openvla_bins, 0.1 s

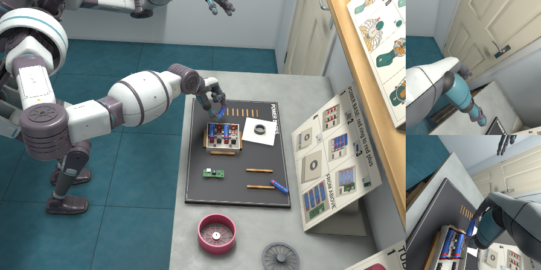R 61 -92 1514, 48 71 51, 31 -68 66, 39, tips 22 17 153, 21 97 155, 8 55 79. L 81 -507 1714, 60 79 -9, -50 29 -82, 119, tips 21 14 152, 30 -130 154, 6 -130 154. Base. Camera 1131, 4 -69 -72

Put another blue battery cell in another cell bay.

127 136 124 129 116 117 50 128 128 128 128 128 128 128 128 128 128 128 128 128 128 128 255 128 128 128 128 128 128 128 128 128 128 128 128
